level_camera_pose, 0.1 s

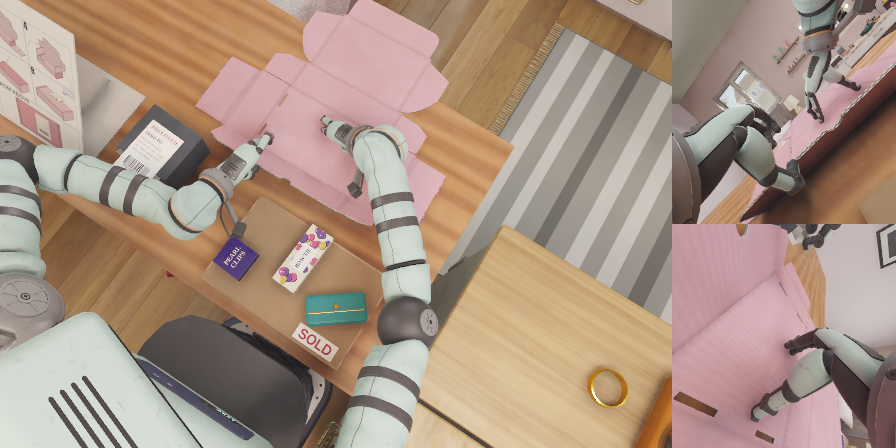R 40 964 421, 16 96 21, -76 -2 65, 81, tips 13 -10 103, 18 91 104, 3 90 105. L -115 917 374, 32 82 48, -46 58 -67, 29, tips 12 -12 90, 13 -70 91, 5 -36 62. Base. Camera 976, 2 97 25, 100 -2 0
R510741355516596521424498565081t500500500i500500500m500500500 L471729343532582548454558433029t500500500i500500500m500500500 B500500500

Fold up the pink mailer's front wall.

R510745355515597520424499564073t512513503i501504497m504493502 L473727347533582548454558433029t502501500m500500501
